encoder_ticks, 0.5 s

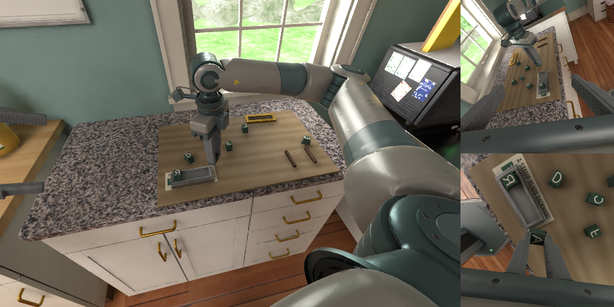R joints 83 49 -76 119 -90 100 35, 524 -244 102, 0 0 -100, 56 -83 0, 25. L joints 55 35 -19 114 -71 87 -45, 528 101 299, -3 -89 -46, -92 21 -34, 128. Torso joints 731. Base. Camera 125 -45 549, 60 -39 -70, -54 -84 0
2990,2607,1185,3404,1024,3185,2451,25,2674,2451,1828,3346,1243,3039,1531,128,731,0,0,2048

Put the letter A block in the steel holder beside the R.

2986,2481,1168,3334,996,3182,2106,0,2674,2452,1828,3347,1243,3038,1532,128,731,0,0,2048
